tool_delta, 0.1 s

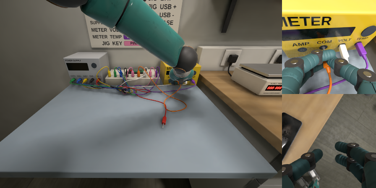R 523 35 52, 34 94 0, 56 -20 -80, 19, tips 0 -19 146, 12 18 147, -12 17 147. L 188 224 499, 28 61 74, 96 -13 -25, 0, tips 0 4 143, 12 2 142, -12 -14 148. Base. Head 24 31. Camera 268, 0 52 86, 100 0 0

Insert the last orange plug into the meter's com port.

R500500500500500500501t500500500i500500499m500500500 L507498503506498507500t500472481i500514491m500531484 B500500500 E499501
